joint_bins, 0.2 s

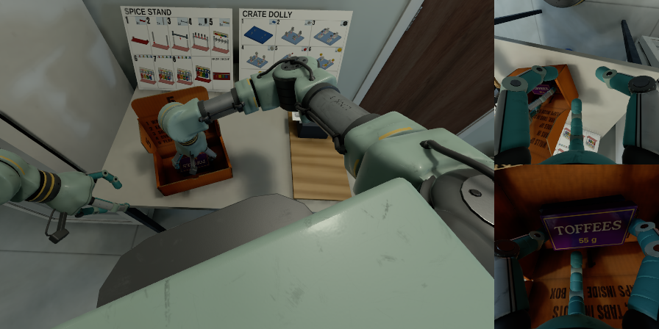R joints 72 12 -101 90 84 -92 65, 517 -20 55, 25 -6 -97, 66 74 13, 76, tips 0 -48 147, 66 41 144, -11 6 146. L joints 63 62 -80 123 101 -79 2, 400 220 141, 6 -34 -94, -17 93 -34, 60, tips 0 38 147, 33 -19 147, -33 -19 147. Torso joints 497. Base. Head -23 60. Camera 88 -23 674, 45 -19 -87, -38 -92 0

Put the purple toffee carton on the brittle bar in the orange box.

128 128 128 128 128 128 127 110 128 128 128 128 128 128 128 128 128 128 128 128 128 128 128 128 109 128 128 128 128 128 128 128 128 128 128 128 128 128 128 128
